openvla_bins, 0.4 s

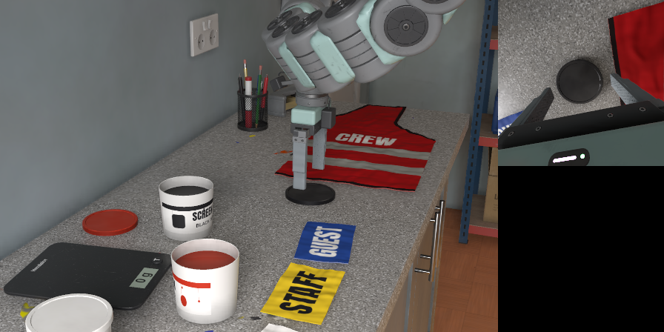R 121 13 1396, 0 94 35, 39 -32 87, 110. Base. Camera 539, 0 -94 -34

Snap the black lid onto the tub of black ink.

128 129 126 128 128 128 255 128 128 128
